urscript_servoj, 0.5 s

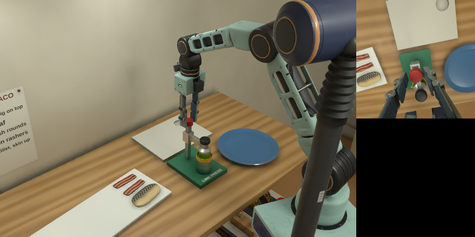R joints -27 32 -9 85 5 63 -10, 543 194 202, 0 0 -100, 46 -89 0, 40. Torso joints 407. Base. Camera -643 655 1025, 79 -28 -54, -33 -94 1
servoj([-0.4749, 0.5645, -0.1618, 1.4792, 0.0934, 1.1030, -0.1787])
rq_move(180)
set_torso([0.407])
set_base([0.000, 0.000, 0.0000])

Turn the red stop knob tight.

servoj([-0.3081, 0.5594, 0.0769, 1.4814, -0.0455, 1.0982, -1.1257])
